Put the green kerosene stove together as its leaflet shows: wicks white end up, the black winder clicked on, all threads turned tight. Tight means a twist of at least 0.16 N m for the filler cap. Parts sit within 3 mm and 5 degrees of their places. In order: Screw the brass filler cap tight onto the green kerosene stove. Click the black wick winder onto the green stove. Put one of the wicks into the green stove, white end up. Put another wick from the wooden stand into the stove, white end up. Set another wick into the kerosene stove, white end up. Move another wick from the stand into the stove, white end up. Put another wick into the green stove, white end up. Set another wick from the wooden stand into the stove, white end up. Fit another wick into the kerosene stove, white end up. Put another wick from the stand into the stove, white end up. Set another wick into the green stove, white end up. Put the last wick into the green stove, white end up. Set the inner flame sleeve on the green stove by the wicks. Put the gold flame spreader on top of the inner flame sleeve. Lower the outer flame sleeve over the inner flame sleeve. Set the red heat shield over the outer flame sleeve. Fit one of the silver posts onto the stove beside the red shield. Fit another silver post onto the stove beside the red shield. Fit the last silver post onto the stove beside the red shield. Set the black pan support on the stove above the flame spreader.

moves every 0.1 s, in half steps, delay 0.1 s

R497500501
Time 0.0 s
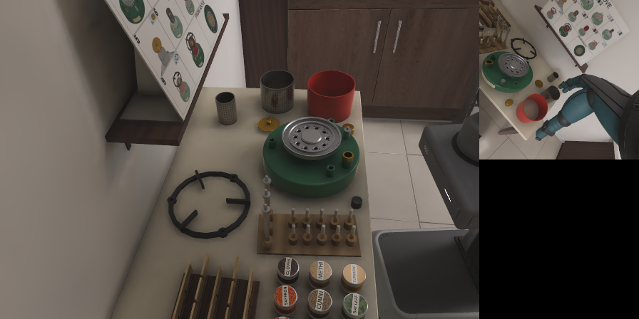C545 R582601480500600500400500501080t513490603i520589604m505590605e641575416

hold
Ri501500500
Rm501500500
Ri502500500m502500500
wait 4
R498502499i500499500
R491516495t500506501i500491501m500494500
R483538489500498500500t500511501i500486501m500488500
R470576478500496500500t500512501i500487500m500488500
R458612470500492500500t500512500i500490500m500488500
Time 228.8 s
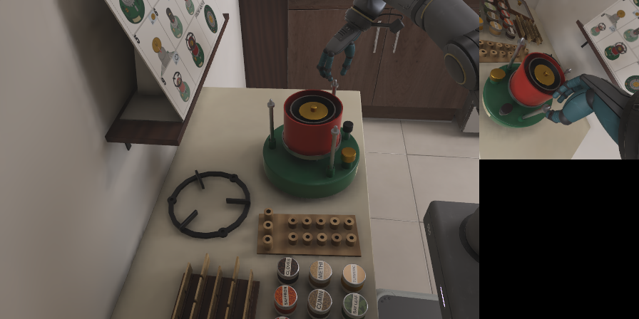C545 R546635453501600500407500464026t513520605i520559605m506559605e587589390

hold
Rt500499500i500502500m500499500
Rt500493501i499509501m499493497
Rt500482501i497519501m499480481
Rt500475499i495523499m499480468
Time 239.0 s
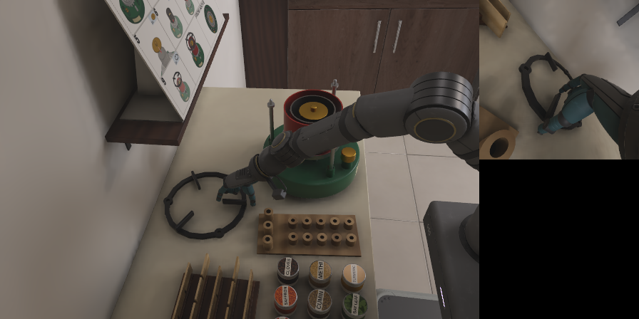C545 R480689402486599502402486512050t513496605i513582605m505536562e566598370

hold
hold
R500500500t500501500i500498500
R500502500t500506500i500492500
Rt500510500i500489500
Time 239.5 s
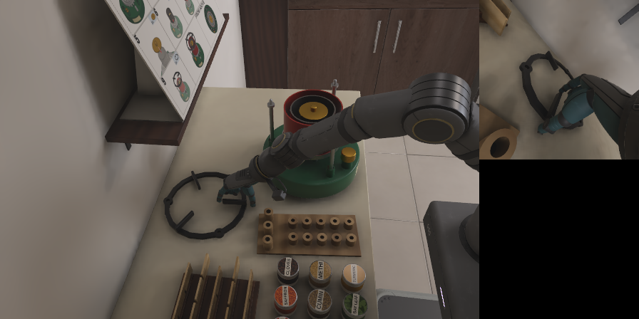C545 R480690403486599502402486512048t513497605i513580606m505536562e566598370

Rt500510500i500501500
R500500500t500509499
Rt500502500i500492500
Rt500512500i501479499m500500498
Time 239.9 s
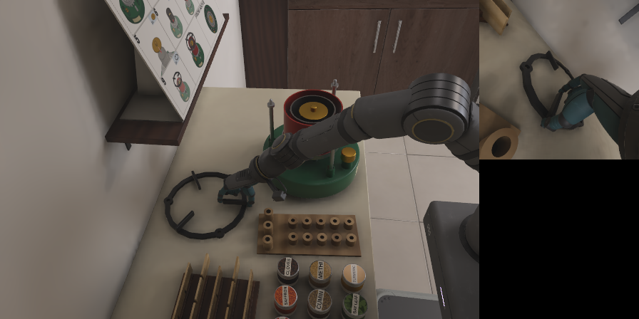C545 R480690402486599502402486512039t513506605i513579605m505536562e566598370

Rt501523498i502469497m500500497
Rt501529496i502471496
Rt502531495i503471495m500500497
hold
Rm500500497
Rt502529495i502471495
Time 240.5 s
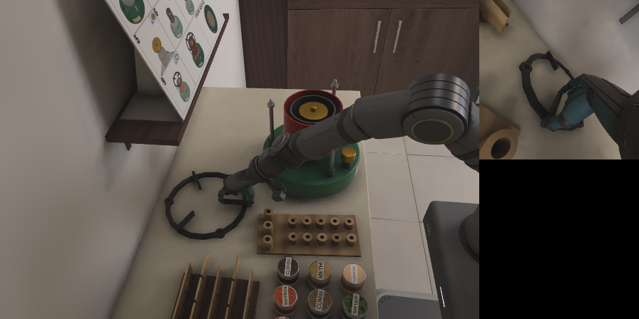C545 R480690402486599502402486512037t513505605i513574606m505537558e566598370

hold
Rm500500498
R500496500
R500494500
R500490500m500501498
R500486500
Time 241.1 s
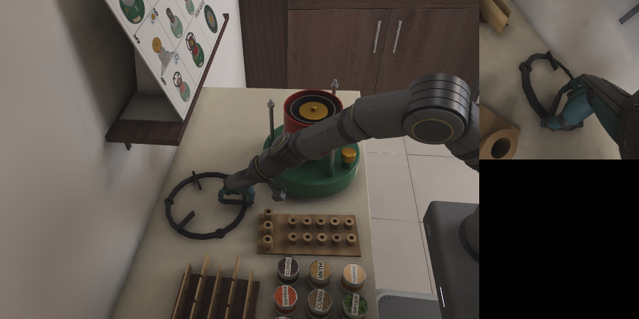C545 R480690402487599502402486512037t513505605i513574606m505537554e566598370

R499482502
R499482502
R499482502
R500484500
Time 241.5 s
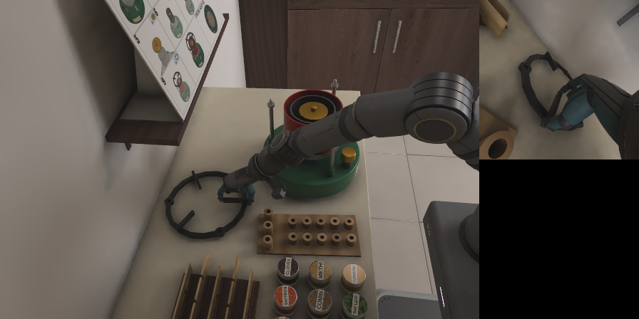C545 R480688402487599502402487512038t513505605i513574605m505538553e566598370

hold
hold
R499494502
hold
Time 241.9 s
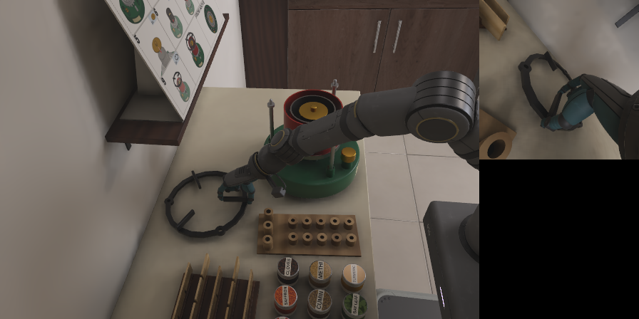C545 R480687402487599502402487512038t513505605i514573606m505538553e567597369

hold
hold
R500484500
R502468501
R505438498
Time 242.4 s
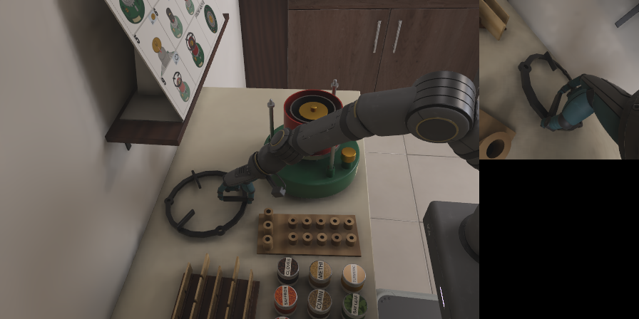C545 R480687402487599502402487512038t513505605i514573606m505538553e567597369

R512412496499502504500
R522394491
R535386487
R547386487
